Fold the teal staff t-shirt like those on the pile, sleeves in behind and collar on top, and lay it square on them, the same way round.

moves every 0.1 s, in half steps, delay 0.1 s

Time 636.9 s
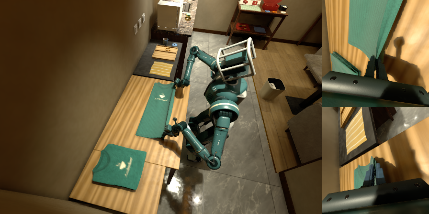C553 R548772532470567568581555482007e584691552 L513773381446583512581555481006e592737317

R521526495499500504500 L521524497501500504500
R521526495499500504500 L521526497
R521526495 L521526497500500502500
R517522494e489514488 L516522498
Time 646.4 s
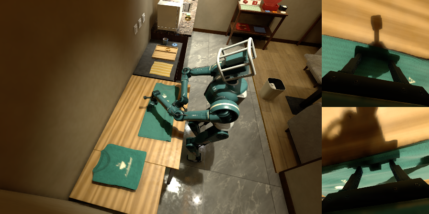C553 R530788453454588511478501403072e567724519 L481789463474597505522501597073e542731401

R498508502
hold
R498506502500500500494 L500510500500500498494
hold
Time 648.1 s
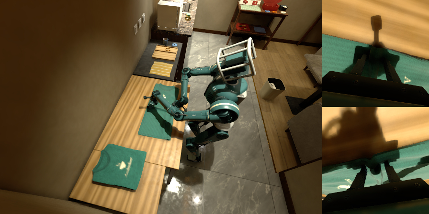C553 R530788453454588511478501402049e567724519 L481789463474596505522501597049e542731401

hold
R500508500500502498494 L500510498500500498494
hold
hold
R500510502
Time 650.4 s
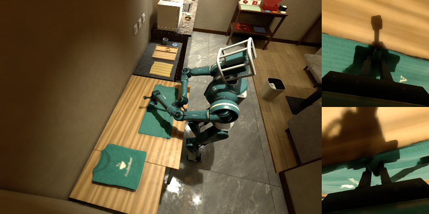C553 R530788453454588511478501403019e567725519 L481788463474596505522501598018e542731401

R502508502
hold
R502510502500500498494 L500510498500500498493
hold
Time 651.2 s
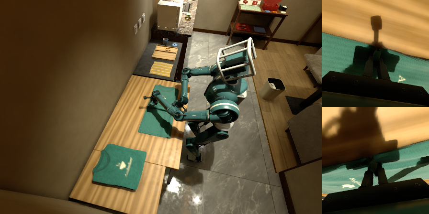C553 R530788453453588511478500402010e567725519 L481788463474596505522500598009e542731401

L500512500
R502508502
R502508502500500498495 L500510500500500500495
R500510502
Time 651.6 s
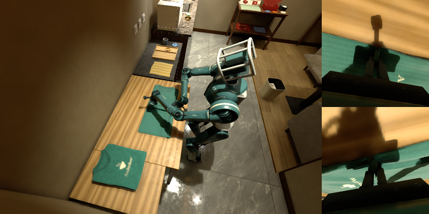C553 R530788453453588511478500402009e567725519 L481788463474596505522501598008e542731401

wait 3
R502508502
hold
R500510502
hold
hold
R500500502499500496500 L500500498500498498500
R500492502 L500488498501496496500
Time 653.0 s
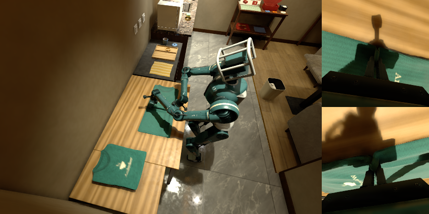C553 R530784453455589510478500402008e566722520 L481784463475597505521500598008e541729400

R500452502 L500452500
R500452500 L498452500
R498452500 L498452500
R500454500 L500452500
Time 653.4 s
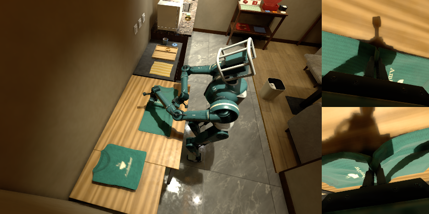C553 R530773453455589510479500402008e565717521 L481773463475597505520500598008e538725399

R500452500 L500452500
R500452500 L500452498
R498452500e492470501 L498452500
R500452500 L498454500
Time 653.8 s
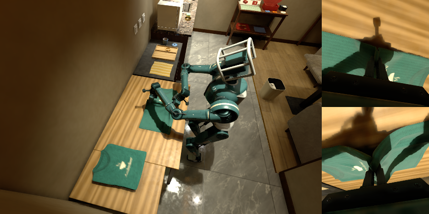C553 R530761453455589510478500402008e563712522 L481761463476597505520500598008e536721399

R500452500 L500452500
R500452500 L500452500
R500452500 L500452500
R500452500 L500452500
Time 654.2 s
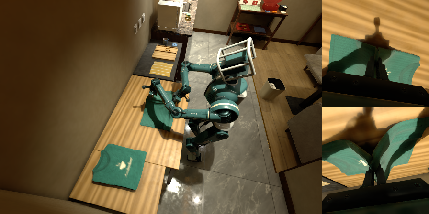C553 R530751453455589510478500402008e562707522 L481751463476597505520500598008e535716399

R500454500 L498452500e497482508
R500454500 L498454500
R498462500e496468501 L500464500
R498472500e496466499 L502472502e496480497
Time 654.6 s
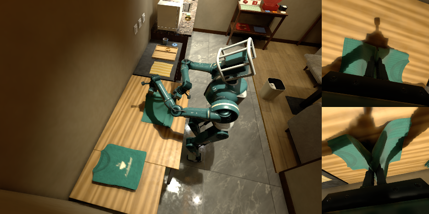C553 R530741453455589510479500402008e561701522 L481741463476597505520500598008e534712400

R500478500e498470502 L500476500e495478495
R500480500e498474502 L500480500e495480495
R500488500e500484502 L500488500
hold
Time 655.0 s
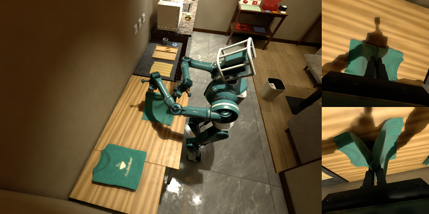C553 R529737453455589510478500402008e561695522 L481737463476597505520500598008e533708400

hold
hold
hold
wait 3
R502476498504498501500e499474496 L502474500504502503500e500502500
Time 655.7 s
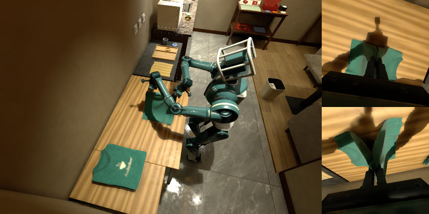C553 R529737453455589510478500402008e561695522 L481737463476597505520500598008e533707400

R506452497506496501500e497438492 L502452500506502503500e495484493
R506446497506496499500e501428492 L502446498506500501500
R504452501508498499500e503434490 L502452498508498499500
R502458502508498499500e504446486 L502456498508498497500
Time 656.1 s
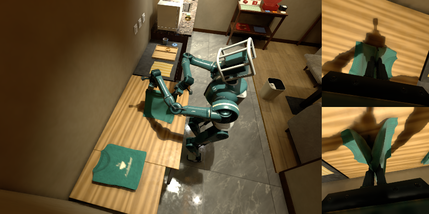C553 R530728453455588512481504402008e561682520 L481728463475596509521496598008e532704399

R502460502508498497500e506448487 L500460498508498497500
R502460502508498497500e508446485 L500460498510498499500
R502460502510498497500e508454487 L501460496510498499500
R502464502510496499500e510456487 L501464496510498497500
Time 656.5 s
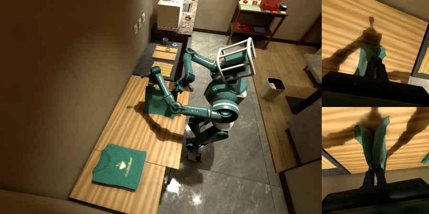C553 R531718453456588519482512402008e562671517 L481718462476596516519488597007e531700397

R500466502510496499500e514450488 L499466496510496497500
R499468504510496497500e512456485 L499466496510496499500
R501468504512496498500e512460485 L501468496512496500500
R501470504512494498500e514462486 L499472496512494498500
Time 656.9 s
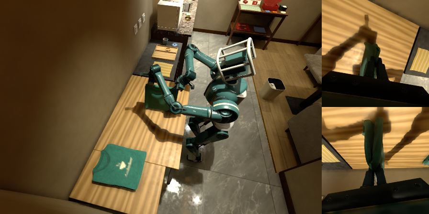C553 R531711454457587525485520403008e565661514 L481710462477594524516480597007e531698395

R499472504514492498500e514466488 L497474492512492498500
R499472506514490500500e512472489 L498472488514490498500
R499474508516488500500e515466490 L496472483516486498500
R497474508518484500500e521460491 L497474479518484498500
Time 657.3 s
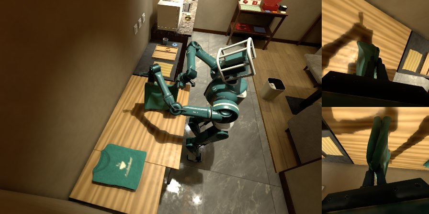C553 R531705455456585530492529405008e568654512 L481705460476592531509471595007e530698392

R497474508518482498500e519468492 L497474475518482498500e497506465
R495474509518480500500 L496476473518480500500e495504459
R495476509518478500500 L496476471518478500500e497508459
R493478509520478503500 L498480471518478500500e499512462
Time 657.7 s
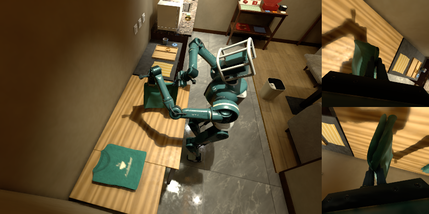C553 R530700457451580534505542409008e571649511 L480700454472587539496458591007e529700384

R491480509520478503500 L498480469518478502500e501516462
R491482509518478502500 L498482469520478503500e502522468
R491484507518478504500 L498484469518478502500
R489486507518478504500 L498488471516478504500
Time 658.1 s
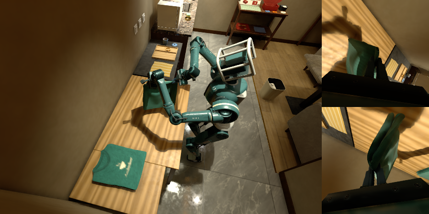C553 R528695459444574536519554418008e573646512 L479695448463581546482445582007e530704376

R487490506515478506500 L498490471516480504500
R487492504515480506500 L496492471516480504500
R486492502515480506500 L496492471515480506500
R482492502513480506500 L496494469513480506500
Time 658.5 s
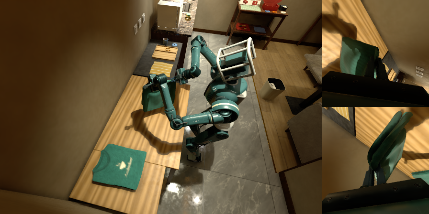C553 R525693460435568535529564429008e575646513 L478693441453574548472436571007e531709370

R478494501513480506500 L492494467513480506500
R474494499513478508500 L490494466515480508500
R470494498515478508500 L490496466515478508500
R468494496513478510500 L488494466513478508500
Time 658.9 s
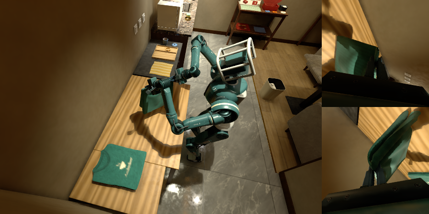C553 R520692460427561531536573441008e575646515 L477692434442566548466427559007e533714364

R468496496513478510500 L488494466511478508500
R466496495513478510500 L488496466511478510500
R464496495511478510500 L488496466513478510500
R465496493511480510500 L488496466511480510500
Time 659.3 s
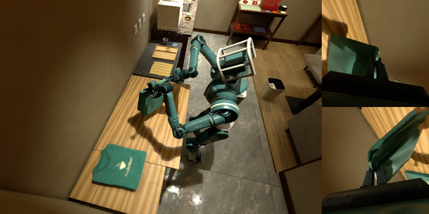C553 R512691459418553523539580455008e575647517 L474691426430557542462420546007e536718359

R465494493511480510500 L488496470511480510500
R465496493509480509500 L488496470509480509500
R467496493507482509500 L490498472509482509500
R471498494507484509500 L491498477507484509500
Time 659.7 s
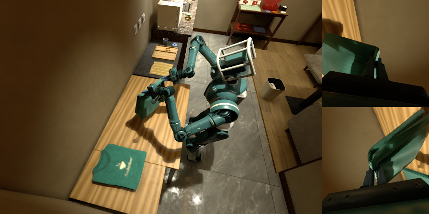C553 R504690458412546514539586467008e574649520 L472690420420549535462414534007e538721356

R473498494507484509500 L493498479507486509500
R475498495505486509500 L492498481505486507500
R476498495505488507500 L494498483505488507500
R480500495503490506500 L494500487505490505500
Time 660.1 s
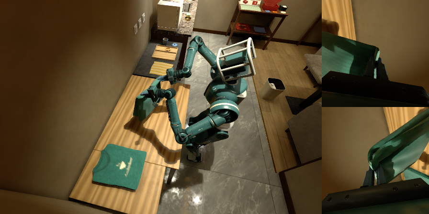C553 R498690456408540506537589475008e574652521 L470690415414543528464410526007e540723354

R482500496503490506500 L496500487503490504500
R484500498503492504500 L495500489503492504500
R486498498503492504500 L497500492503494504500
R488498496 L497500492501494504500
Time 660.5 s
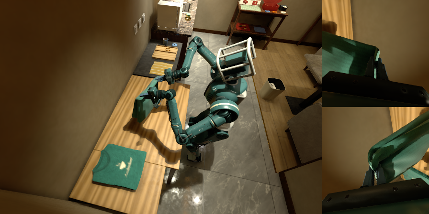C553 R494690456407536501535591479008e573653522 L469690412411539524465409521007e540725354

R490500497502496502500 L497500494501494504500
R494500499502496502500
hold
hold
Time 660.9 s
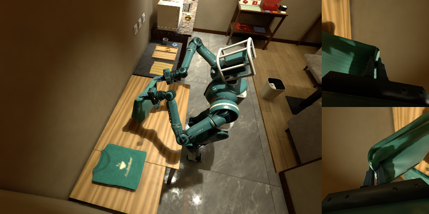C553 R492690455406535498534592481008e573654523 L468690411410537521467408519007e541725354

L500498500
hold
hold
hold
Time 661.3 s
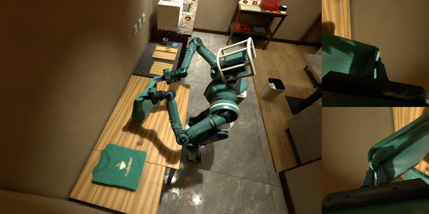C553 R493690455406535498534592481008e573654523 L468690411410537521467408519007e541725354

hold
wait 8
B503504504
B508512510
B512521517
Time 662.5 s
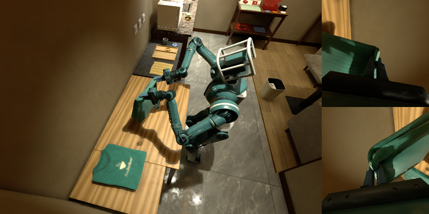C553 R492690454406534497534592481008e570654520 L468690410409537521467408519007e540725351

B515526522
B516527523
B515525520
B511518514
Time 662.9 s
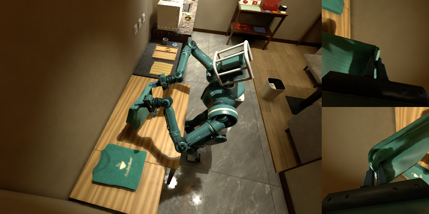C553 R482690435407535492536592484008e555654506 L460690389408537515465408517007e537725335

B506509507
hold
R503498504 B500500500
Re502494498 B500501501
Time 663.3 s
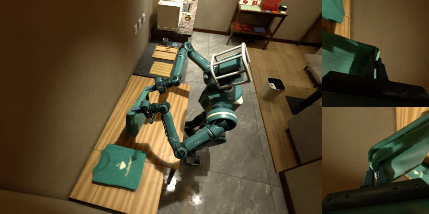C553 R478690429407535490536592485008e552654503 L458690383408537513465408516007e536725332

B501502503
B502503503
B503504503
B503505504
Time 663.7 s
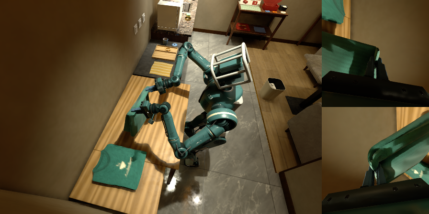C553 R478690427407535489536592485008e551653502 L458690381408537512465408516007e536725330

B504506505
B504506505
B504507505
B504507506
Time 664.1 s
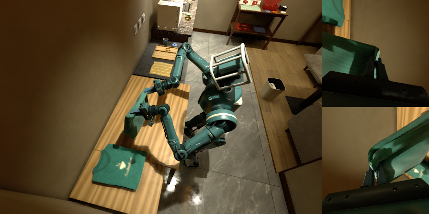C553 R476690423407535488536592485008e548653498 L456690376408537511465408515007e535725327

B505507506
B505508507
B505509507
B505509507
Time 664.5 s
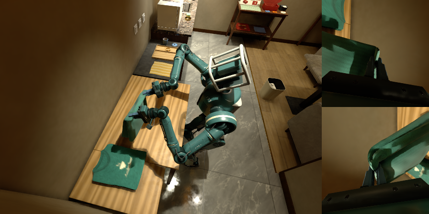C553 R473690416407535486537592486008e544653493 L454690369408537509464408515007e534725322

B506509507
B506509508
B506509508
B505509508
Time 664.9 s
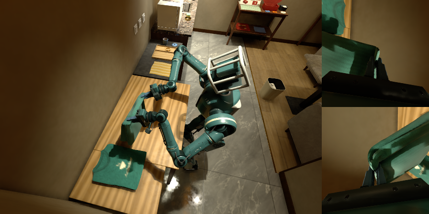C553 R470690409408535484537592487008e539653488 L453690362407537507464408514007e534725316

B505509507
B505509507
B506508507
B506508507
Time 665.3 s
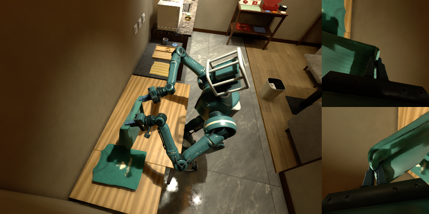C553 R467690402408535482537592488008e534653483 L451690354407537505464408513007e533725311

B505508507
B504508507
B504507506
B504507505
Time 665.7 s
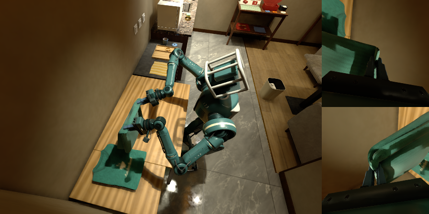C553 R465690396408535480537592489008e531653478 L450690348407537503464408512007e533725306

B504506505
B504506505
B503505504
B503504503
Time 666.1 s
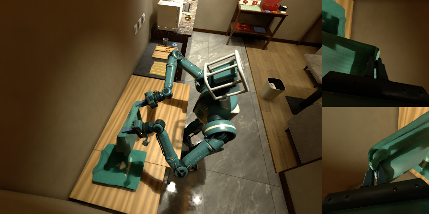C553 R464690391409535478537592489008e528653474 L449690343407537502463408512007e532725302

B502503503
B502503503
hold
B501501501
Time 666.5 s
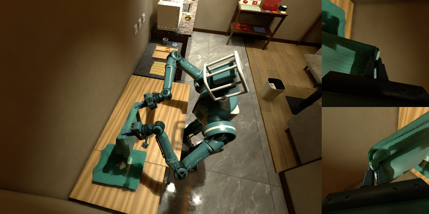C553 R463690389409535478538592489008e527653472 L449690341407537501463408511007e532725301

hold
hold
hold
hold
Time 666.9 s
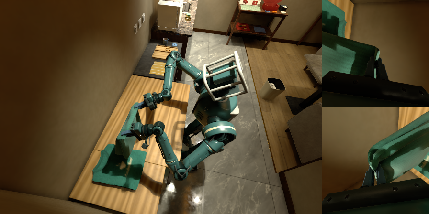C553 R463690389409535478538592489008e526653472 L449690341407537501463408511007e532725301

hold
hold
hold
hold
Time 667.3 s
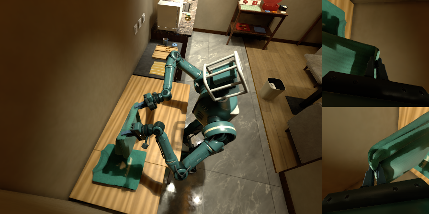C553 R463690389409535478538592489008e526653472 L449690341407537501463408511007e532725301

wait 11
R500498500e502504500 L500498500e496502501
Re504508501 Le494504503
Re508510501 Le489506505
Re510514501 Le487508504
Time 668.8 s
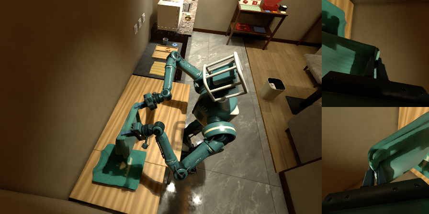C553 R463690389409535477538592489008e527655473 L449690341407537501463408511007e531726301

Re510518503 Le485510506
Re510520503 Le485512508
Re512522502 Le485512508
Re512524502 Le483512508
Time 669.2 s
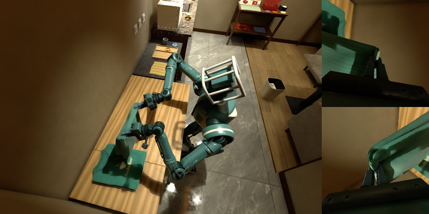C553 R463690389409535478538592489008e529659473 L449690341407537501463408511007e528729302

Re512526502 Le485512508
Re512526500 Le485512510
Re512526500 Le485512510
Re510524499 Le487510508
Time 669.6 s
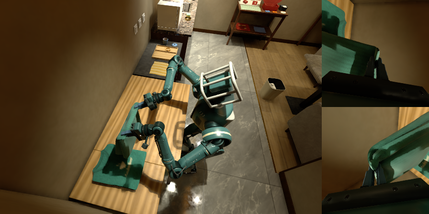C553 R463690389409535478538592489008e532665473 L449690341407537501463408511007e524731304

Re508522499 L500500498e491508507
Re506520499 Le491508505
Re506518499 L500502500e493508505
R500500500 Le496506503
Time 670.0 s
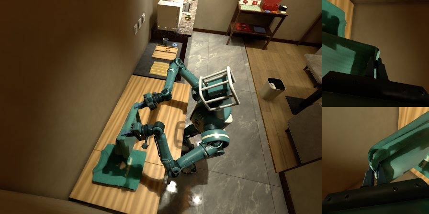C553 R463690389409535477538592489008e533670473 L449690340407537501463408511007e522733306

R500502500
hold
hold
hold
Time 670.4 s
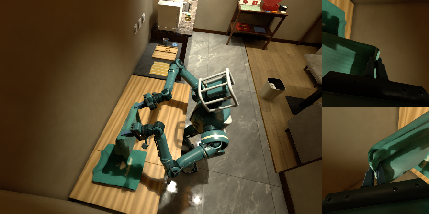C553 R463690389409535477538592489008e534670473 L449690341407537501463408511007e522733306

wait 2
B501502503
B504509511
R500500498 B508517520
B510522526
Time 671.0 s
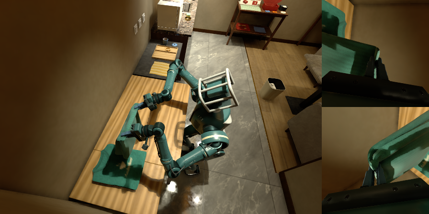C553 R462690384409534475538592490008e530670467 L449690335407537499463408511007e523733300

B510520524
B507513516
hold
hold
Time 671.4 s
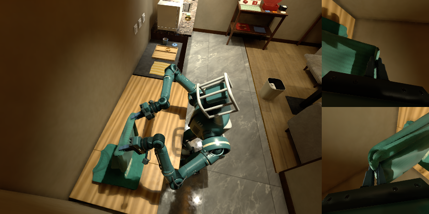C553 R459690367411535470538592493008e523670457 L449690318407537493462408508007e526733290

hold
hold
hold
hold
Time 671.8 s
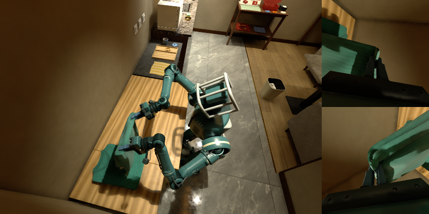C553 R460690368411535470538592492008e523670458 L449690319407537493462408508007e525733290

hold
hold
hold
hold
